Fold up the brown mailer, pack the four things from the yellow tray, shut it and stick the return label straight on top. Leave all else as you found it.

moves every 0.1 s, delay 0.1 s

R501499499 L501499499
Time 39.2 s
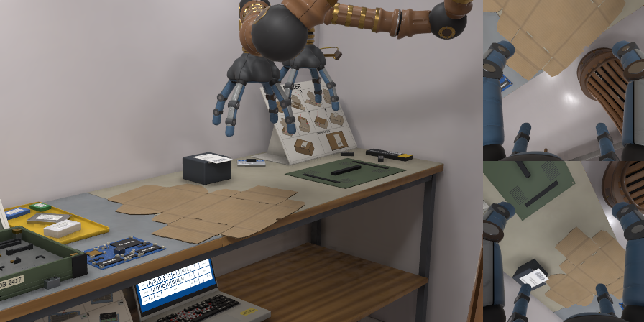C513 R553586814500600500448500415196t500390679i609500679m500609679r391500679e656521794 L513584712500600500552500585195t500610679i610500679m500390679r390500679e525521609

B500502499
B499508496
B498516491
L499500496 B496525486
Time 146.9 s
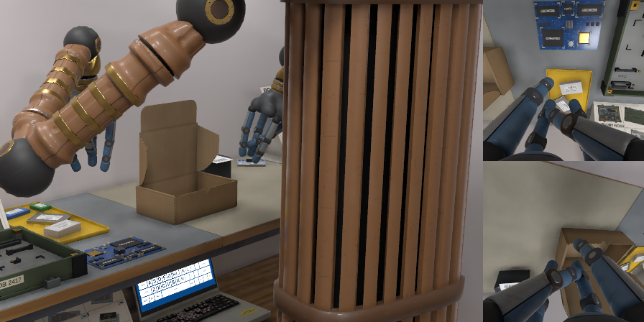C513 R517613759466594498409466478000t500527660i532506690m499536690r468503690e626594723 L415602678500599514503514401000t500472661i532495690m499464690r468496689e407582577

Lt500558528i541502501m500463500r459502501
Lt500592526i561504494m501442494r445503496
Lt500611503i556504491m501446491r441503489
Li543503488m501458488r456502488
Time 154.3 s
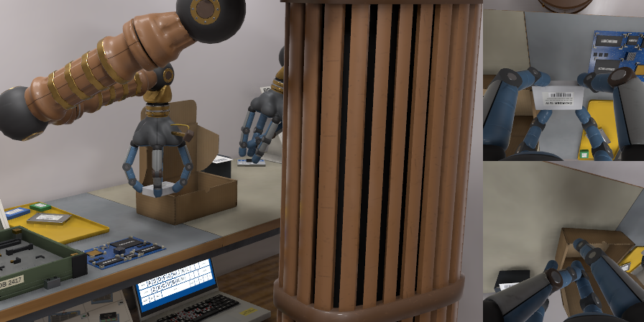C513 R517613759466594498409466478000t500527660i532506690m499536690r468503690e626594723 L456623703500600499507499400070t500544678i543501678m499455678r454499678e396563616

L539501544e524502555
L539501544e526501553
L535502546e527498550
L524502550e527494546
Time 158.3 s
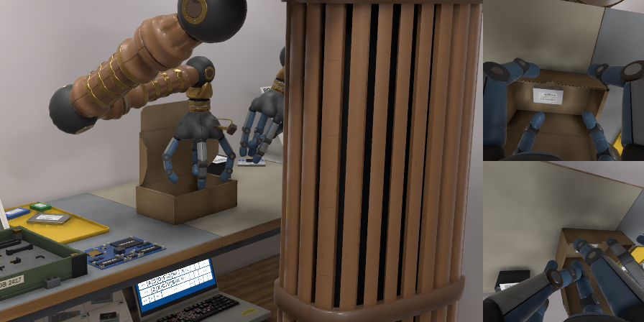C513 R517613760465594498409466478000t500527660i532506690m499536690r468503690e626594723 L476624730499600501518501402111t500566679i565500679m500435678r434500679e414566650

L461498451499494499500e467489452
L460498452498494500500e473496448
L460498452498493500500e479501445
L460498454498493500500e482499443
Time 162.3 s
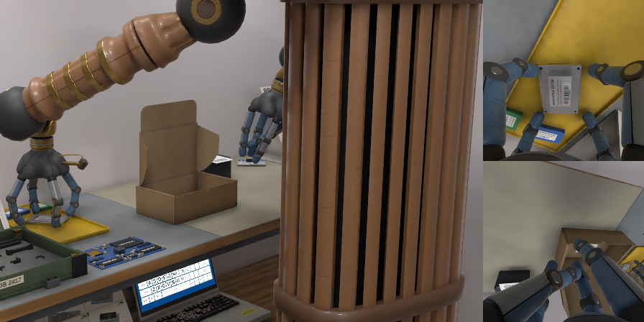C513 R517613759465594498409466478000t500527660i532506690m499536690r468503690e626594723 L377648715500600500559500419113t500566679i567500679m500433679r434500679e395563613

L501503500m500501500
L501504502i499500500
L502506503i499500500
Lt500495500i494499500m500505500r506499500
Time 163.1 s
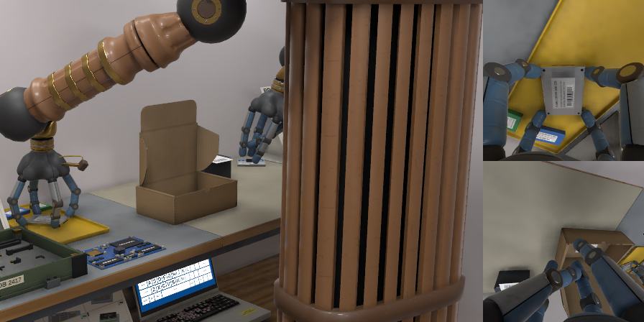C513 R517613759465594498409466478000t500527660i532506690m499536690r468503690e626594723 L377648716500600500559501419100t500560679i562501679m500440679r440501679e395563614

L501506499t500491498i489500498m499510498r510499498
Lt500484496i481500496m498516496r516498496
Lt500485496i480501496m498519495r519499495
Li482503497r517498496
Li483505497r515496497
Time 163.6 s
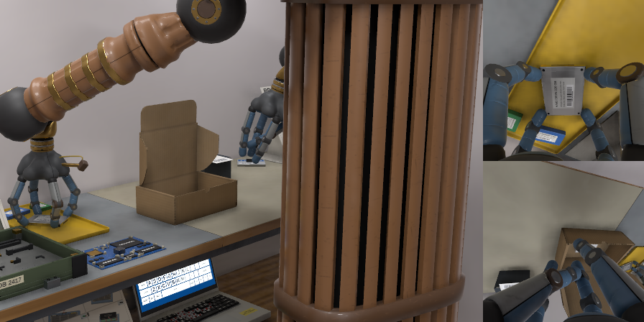C513 R517613759465594498409466478000t500527660i532506690m499536690r468503690e626594723 L377649716500600500559500419095t500558678i559498678m502443678r444503677e395563614

L501503499i483506497m496517496r514494497
L501500499
L501495499i484508497
L501488499
L501479499t500490498i488509497m494510498r509493498
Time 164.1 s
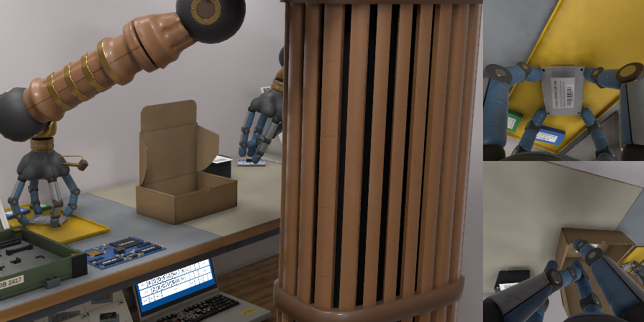C513 R517613759466594498409466478000t500527660i532506690m499536690r468503690e626594723 L377647716500600500559500419086t500553677i555499678m503447677r446503677e395563613

L501472499i488501497m497511497r511497497e494487501
L501474500t500492498i487501497m497513497r513497497e494487502
L501487499
hold
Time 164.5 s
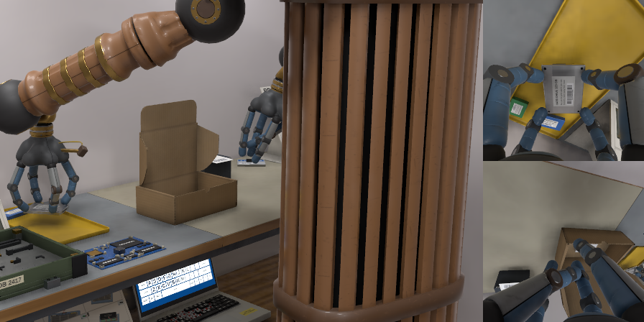C513 R517613759465594498409466478000t500527660i532506690m499536690r468503690e626594723 L377638716499600500559500419085t500552677i554497678m504448677r447504677e393559612

L500499500
hold
L510487501500502500500
L528468503500507500500
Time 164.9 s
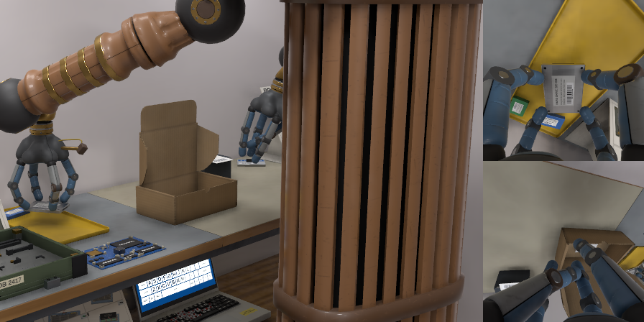C513 R517613759466594498409466478000t500527660i532506690m499536690r468503690e626594723 L377638716500600500559500419084t500552677i552496677m504448677r449505677e393559613

L542461498500511500500e495489498
L551467488500511500500e495493491
L554480477500511499500e498501485
L555491469499512499500e500507480
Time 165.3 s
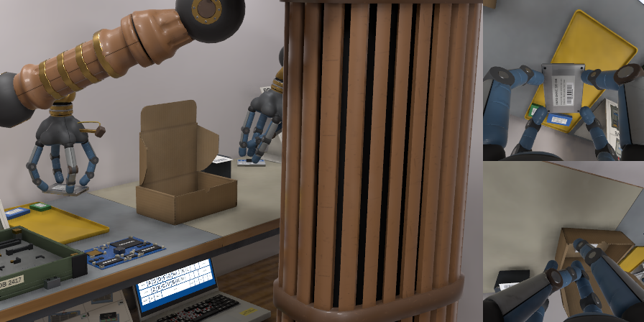C513 R517613759465594498409466478000t500527660i532506690m499536690r468503690e626594723 L393624715499600501548501412084t500552677i552496677m504448677r449505677e391555610

L554498465499512499500e502510480
L554501463499511499500e503511480
L554501465499511499500e504510484
L556500467499511499500e504509490
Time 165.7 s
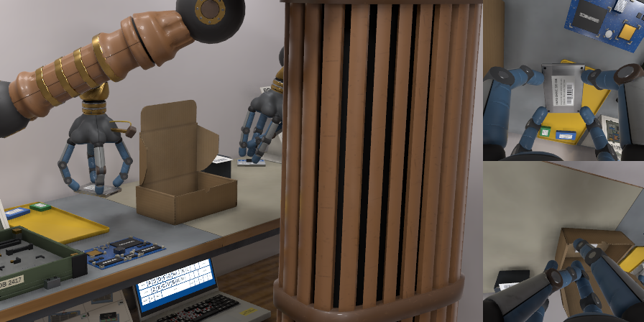C513 R517613759465594498409466478000t500527660i532506690m499536690r468503690e626594723 L417622701499600501532501405084t500552677i552496677m504448677r449505677e391559599

L558501479499511499500
L560502497499512499500
L558502517498511499500
L551502534498509499500e513505560
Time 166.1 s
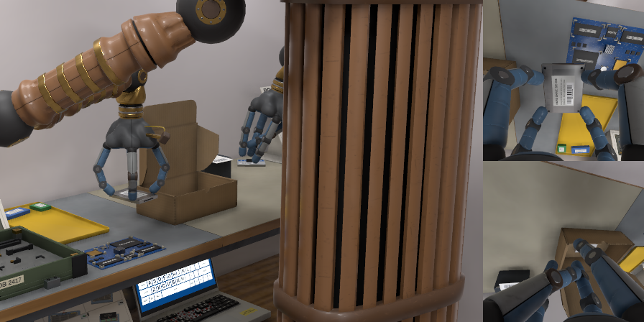C513 R517613759466594498409466478000t500527660i532506690m499536690r468503690e626594723 L441623693499600501515501401084t500552677i552496677m504448677r449505677e394563601

L546502543499506499500e517502564
L544502546e521502562
L543502547e525502559
L542501547e528501556
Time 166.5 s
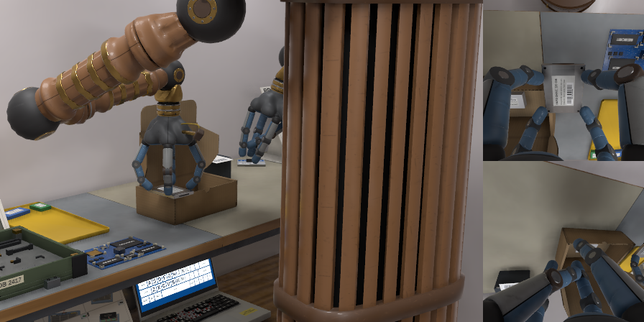C513 R517613760466594498409466478000t500527660i532506690m499536690r468503690e626594723 L462624711500600499506499400084t500552677i552496677m504448677r449505677e401565628

L535502549e529497553
L524503554e528492549
L504503556e522489538
L480503553e513487526
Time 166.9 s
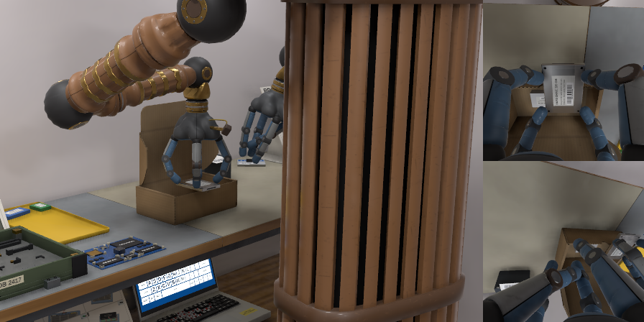C513 R517613759466594498409466478000t500527660i532506690m499536690r468503690e626594723 L477625736500600498505498400084t500552677i552496677m504448677r449505677e416562657

L472512538e506494512
L482527516e505507500
L494534502e505514495
L498527498e504512495
